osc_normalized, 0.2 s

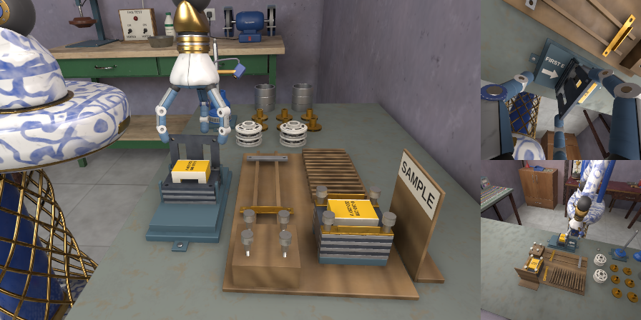R 402 -20 118, -2 -16 -99, -4 -99 17, 101, tips 0 -56 148, 52 25 147, -55 27 147. Base. Camera 541 -579 355, -9 88 -47, 100 8 -3

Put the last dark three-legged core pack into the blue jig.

[-0.008, -0.028, -0.013, -0.005, -0.001, 0.042, -0.21, 0.000, 0.000, 0.000, 0.000, 0.000, 0.000, 0.000, 0.000, 0.000, 0.000, 0.000, 0.000]
